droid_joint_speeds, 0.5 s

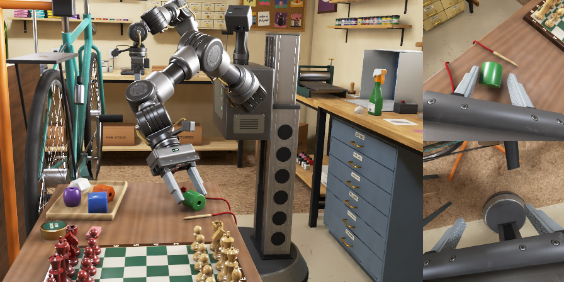R joints 144 -8 -116 86 -58 55 -172, 455 41 177, 0 0 -100, 0 -100 0, 110. L joints -46 134 -19 69 -60 17 37, 324 853 33, -39 59 -71, 84 54 0, 54. Torso joints 479. Camera 422 1855 393, -14 -96 -23, -99 13 3

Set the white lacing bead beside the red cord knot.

[0.00, -0.01, 0.00, -0.01, 0.00, 0.00, 0.00, 0.00, 0.19, 0.14, -0.11, -0.09, 0.15, 0.41, -0.78, 0.51, 0.000]
